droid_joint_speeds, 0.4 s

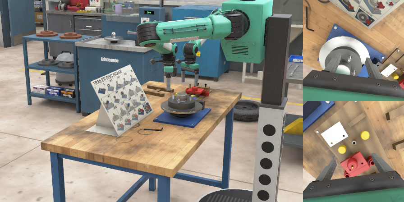R joints 80 49 -116 121 65 -66 13, 423 -217 105, 0 0 -100, 91 -41 0, 98. L joints 87 38 -113 123 73 -71 -71, 430 136 166, 0 0 -100, 35 -93 0, 68. Torso joints 836. Base. Camera -375 2257 806, 37 -88 -30, -92 -39 0

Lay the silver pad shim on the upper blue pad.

[0.00, 0.00, 0.00, 0.00, 0.00, 0.00, 0.00, 0.11, 0.00, 0.00, 0.00, 0.00, 0.00, 0.00, 0.00, 0.38, 0.000, -0.058, 0.008, -0.487]
